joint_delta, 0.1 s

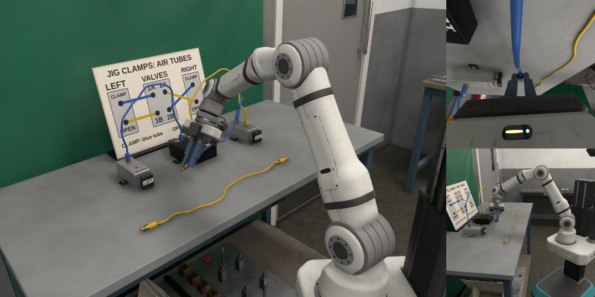R joints 57 25 94 37 74 55, 444 -362 71, 41 43 -81, -78 62 -6, 13. Torso joints 344. Base. Camera 348 659 598, -1 -90 -43, -100 2 -3

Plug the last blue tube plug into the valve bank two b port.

R493463481419476408487 B500500500
